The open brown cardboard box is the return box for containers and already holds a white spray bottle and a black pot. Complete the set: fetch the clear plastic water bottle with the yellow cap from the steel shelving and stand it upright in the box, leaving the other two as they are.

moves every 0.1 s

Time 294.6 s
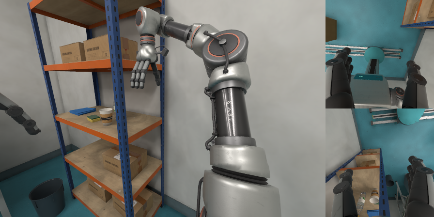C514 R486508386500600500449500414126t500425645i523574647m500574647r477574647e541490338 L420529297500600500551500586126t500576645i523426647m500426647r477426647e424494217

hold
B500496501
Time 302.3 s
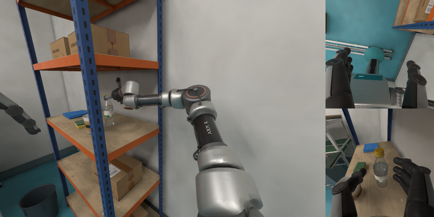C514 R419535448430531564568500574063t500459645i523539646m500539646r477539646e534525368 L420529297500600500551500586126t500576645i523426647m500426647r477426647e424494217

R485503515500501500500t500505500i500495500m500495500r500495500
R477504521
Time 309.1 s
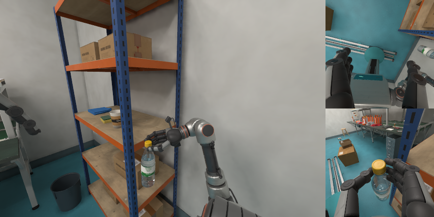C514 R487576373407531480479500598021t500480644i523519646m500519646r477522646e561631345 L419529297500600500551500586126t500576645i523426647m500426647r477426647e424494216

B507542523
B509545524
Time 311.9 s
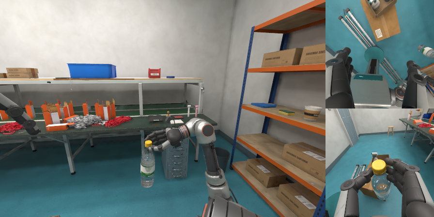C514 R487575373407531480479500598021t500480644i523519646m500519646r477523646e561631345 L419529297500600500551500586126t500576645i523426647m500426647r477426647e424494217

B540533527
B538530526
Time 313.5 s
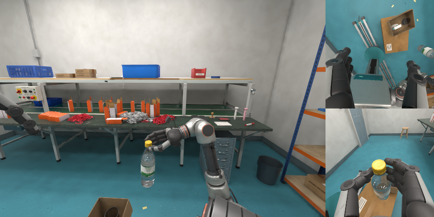C514 R487576373407531480479500598021t500480644i523519646m500519646r477523646e561631345 L420529297500600500551500586126t500576645i523426647m500426647r477426647e424494216

hold
hold
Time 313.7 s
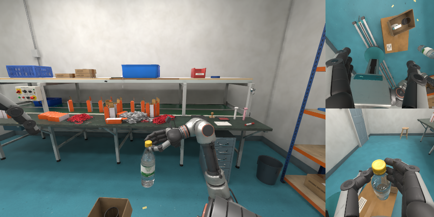C514 R487576373407531480479500598021t500480644i523519646m500519646r477523646e561631345 L419529297500600500551500586126t500576645i523426647m500426647r477426647e424494217

hold
hold
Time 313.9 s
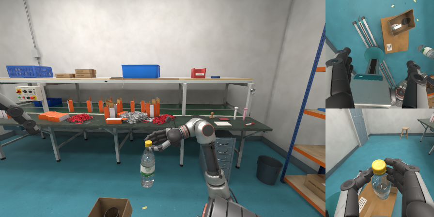C514 R487576373407531480479500598021t500480644i523519646m500519646r477523646e561631345 L419529297500600500551500586126t500576645i523426647m500426647r477426647e424494217

hold
hold
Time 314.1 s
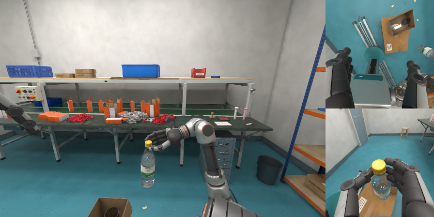C514 R487576373407531480479500598021t500480644i523519646m500519646r477523646e561631345 L419529297500600500551500586126t500576645i523426647m500426647r477426647e424494217

R492502500500498500500
R482505500500496500500
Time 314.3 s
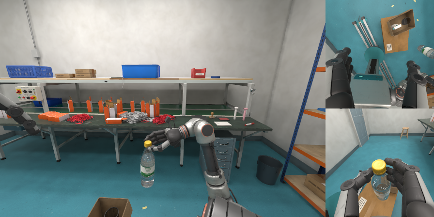C514 R485576373407531479478500597021t500480644i523519646m500519646r477523646e561631345 L419529297500600500551500586126t500576645i523426647m500426647r477426647e424494217

R470509500500494499500
R460512500500491499500
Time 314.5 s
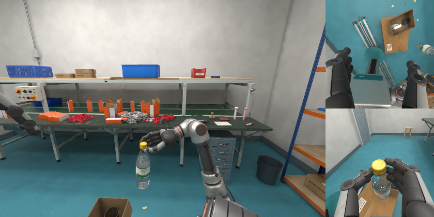C514 R479578373409532474473501596021t500480644i523519646m500519646r477523646e559630347 L419529297500600500551500586126t500576645i523426647m500426647r477426647e424494217

R454516500500490500500
R452520501501490500500e478497511
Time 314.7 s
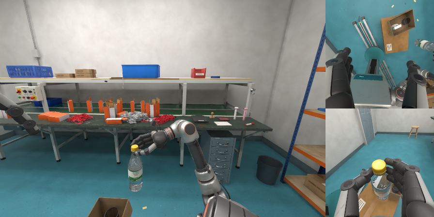C514 R469582373411533467465501594021t500480644i523519646m500519646r477523646e556629349 L419529297500600500551500586126t500576645i523426647m500426647r477426647e424494217

R452523501501490499500e475498511
R454527500500490499500e475499508
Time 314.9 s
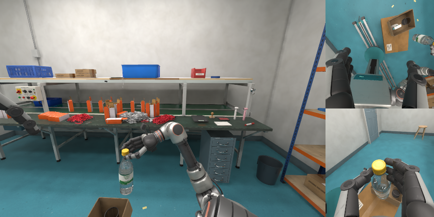C514 R458587373415534460458501591021t500480644i523519646m500519646r477523646e550628352 L420529297500600500551500586126t500576645i523426647m500426647r477426647e424494217

R459533500500491499500e476503503
R463538500501492500500
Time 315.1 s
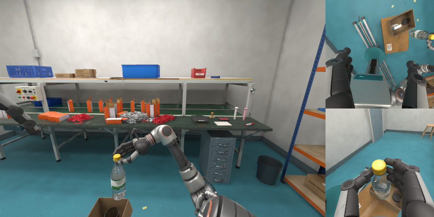C514 R449595373418534454451501587021t500480644i523519646m500519646r477523646e545628353 L420529297500600500551500586126t500576645i523426647m500426647r477426647e424494217

R469543500500494500500
R475547500500495499500
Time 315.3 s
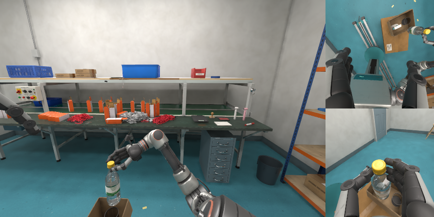C514 R442604373421534449446501584021t500480644i523519646m500519646r477523646e540630352 L420529297500600500551500586126t500576645i523426647m500426647r477426647e424494217

R482550499501496500500
R488551500501498500500
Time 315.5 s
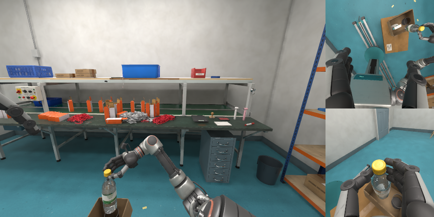C514 R437616372423535446443501582021t500480644i523519646m500519646r477523646e538633350 L420529297500600500551500586126t500576645i523426647m500426647r477426647e424494217

R494552500
R498553500
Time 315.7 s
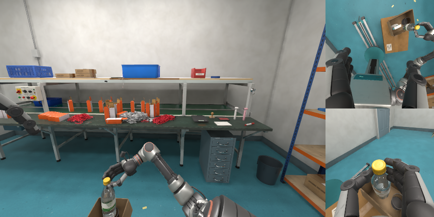C514 R436628373424535446442501582021t500480644i523519646m500519646r477523646e537636346 L420529297500600500551500586126t500576645i523426647m500426647r477426647e424494217

R499553500500500500500e498514484
R500552500e496512485
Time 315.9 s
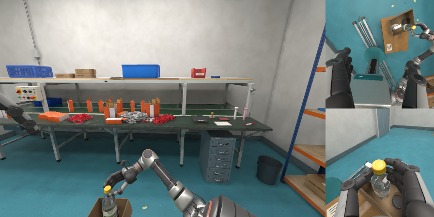C514 R435640373424535446442501582021t500480644i523519646m500519646r477523646e537639343 L419529297500600500551500586126t500576645i523426647m500426647r477426647e424494217

R500552499e496510487
R500553500
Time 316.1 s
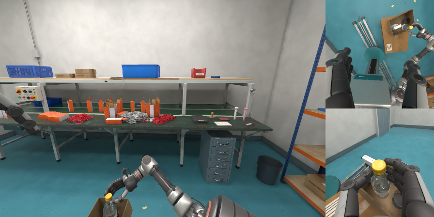C514 R435652372424534445442501582021t500480644i523519646m500519646r477523646e536641340 L420529297500600500551500586126t500576645i523426647m500426647r477426647e424494217

R501550500
R501545500
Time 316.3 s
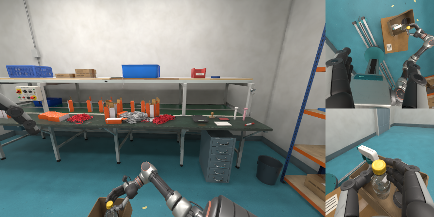C514 R435664372424534445442501582021t500480644i523519646m500519646r477523646e535643338 L419529297500600500551500586126t500576645i523426647m500426647r477426647e424494216

R500535500
R500524500
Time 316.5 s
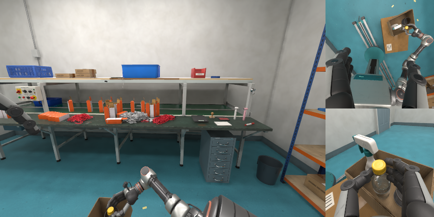C514 R436671372424534445442501582021t500480644i523519646m500519646r477523646e533643337 L419529297500600500551500586126t500576645i523426647m500426647r477426647e424494216

R500515500
R500510500
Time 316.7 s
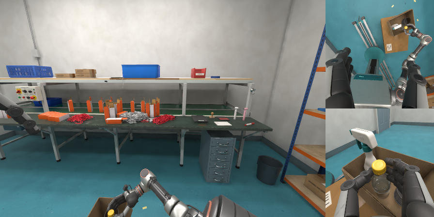C514 R435676372424535446442501582021t500480644i523519646m500519646r477523646e532644337 L419529297500600500551500586126t500576645i523426647m500426647r477426647e424494217

hold
hold
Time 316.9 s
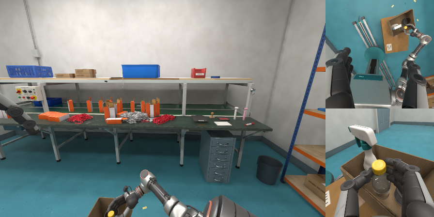C514 R435678372424535446442501582021t500480644i523519646m500519646r477523646e531644336 L419529297500600500551500586126t500576645i523426647m500426647r477426647e424494217

R501499500
hold
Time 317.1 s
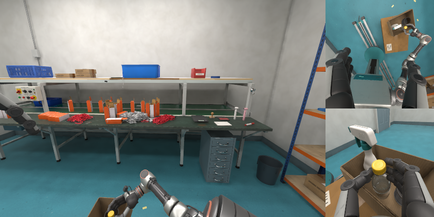C514 R435678372424535446442501582021t500480644i523519646m500519646r477523646e532644336 L419529297500600500551500586126t500576645i523426647m500426647r477426647e424494217

R500499500
hold
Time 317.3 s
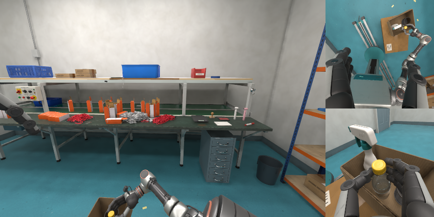C514 R436678372424535446442501582021t500480644i523519646m500519646r477523646e532644336 L419529297500600500551500586126t500576645i523426647m500426647r477426647e424494217

R500500500t500507498i500495498m500495498r500497499
R500502500t500499500i500499500m500499500r500499500
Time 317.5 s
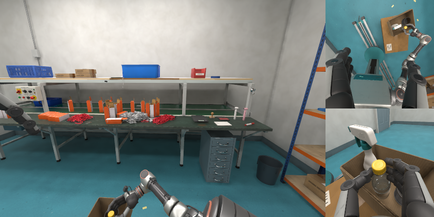C514 R435678372424535446442501582022t500480644i523519646m500519646r477523646e531644336 L419529297500600500551500586126t500576645i523426647m500426647r477426647e424494217

R500503500i500501500m500501500r500501500
Rt500499500i500502500m500502500r500502500
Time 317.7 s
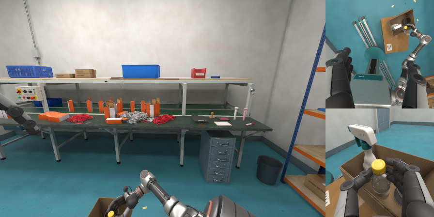C514 R435678373423535446442501582024t500478645i523520646m500519646r477523646e531644337 L419529297500600500551500586126t500576645i523426647m500426647r477426647e424494217

Rt500499500i500503500m500503500r500503500
R501501500t500498500i500503500m500503500r500503500
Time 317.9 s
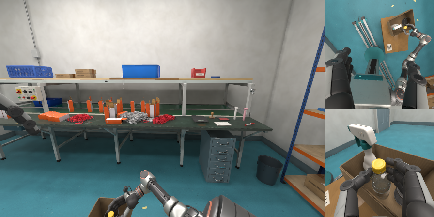C514 R435679373424535446442501582026t500477645i523522646m500521646r477524646e531644337 L419529297500600500551500586126t500576645i523426647m500426647r477426647e424494217

Rt500491500i500510500m500509500r500509500
Rt500486500i500516500m500514500r500513500
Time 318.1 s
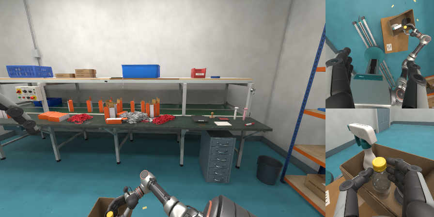C514 R435679373424535446442501582031t500475645i523525647m500524646r477527646e531644337 L419529297500600500551500586126t500576645i523426647m500426647r477426647e424494217

R503497502t500482500i500519500m500518500r500517500
R508492505t500480500i500518500m500519500r500519500
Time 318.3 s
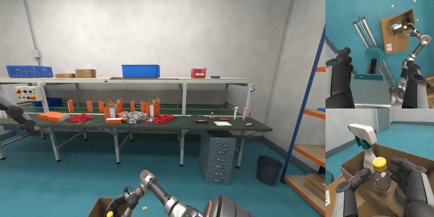C514 R436678373424535446442501582050t500466645i523536647m500534647r477536646e532644337 L419529297500600500551500586126t500576645i523426647m500426647r477426647e424494217

R513487509t500484500m500514500r500513500
R519481513r500506500
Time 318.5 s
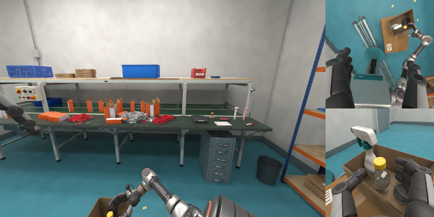C514 R439676375423535446443501582071t500455645i523545647m500544647r477547647e534643338 L419529297500600500551500586126t500576645i523426647m500426647r477426647e424494217

R524473517
R526464519
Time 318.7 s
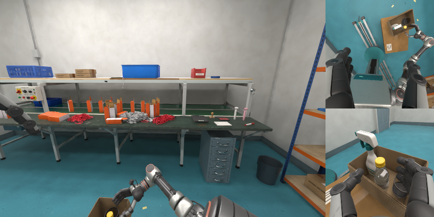C514 R443672378424535446443501582077t500452645i523547647m500547647r477548647e538641340 L419529297500600500551500586126t500576645i523426647m500426647r477426647e424494217

R527459519m500501500
R526457518
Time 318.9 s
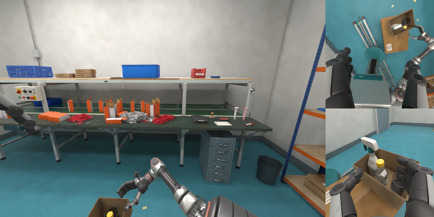C514 R450661383423535446443501582079t500451645i523547647m500547647r477548647e542638343 L419529297500600500551500586126t500576645i523426647m500426647r477426647e424494217

R524457517
R523461515
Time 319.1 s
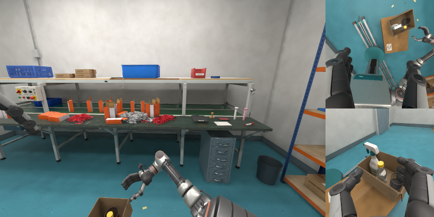C514 R456651387423535446443501582079t500451645i523547647m500548647r477548647e546635346 L419529297500600500551500586126t500576645i523426647m500426647r477426647e424494217

R518469513
R512478509
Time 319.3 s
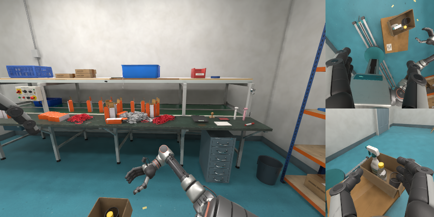C514 R460644390423535446443501582079t500450645i523547647m500548647r477548647e549632348 L419529297500600500551500586126t500576645i523426647m500426647r477426647e424494217

R507487505
hold
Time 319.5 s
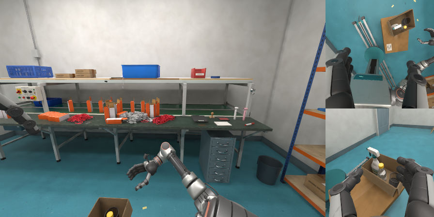C514 R462640391424535446443501582079t500450645i523547647m500548647r477548647e550631349 L419529297500600500551500586126t500576645i523426647m500426647r477426647e424494217

hold
hold
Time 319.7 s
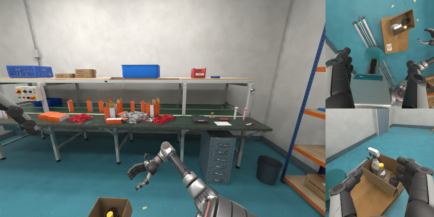C514 R462640391424535446443501582079t500450645i523547647m500548647r477548647e550631349 L419529297500600500551500586126t500576645i523426647m500426647r477426647e424494217

hold
hold
